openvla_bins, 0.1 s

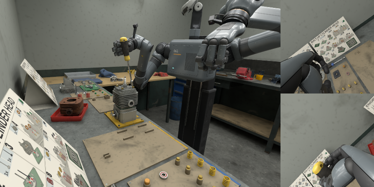R -73 -214 695, 25 39 -89, -96 23 -17, 25, tips 17 25 123, 25 66 125, 6 67 125, -14 65 121. L 201 -64 441, -3 96 29, 77 -16 62, 6, tips 17 -30 108, 25 -62 109, 6 -44 75, -13 -40 66. Base. Camera 379, 4 -95 -29

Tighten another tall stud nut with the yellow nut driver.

128 128 128 128 128 128 28 128 128 128 128 128 128 128 128 128 128 128 128 128 128 128 128 128 128 16 128 128 128 128 128 128 128 128 128 128 128 128 128 128 128
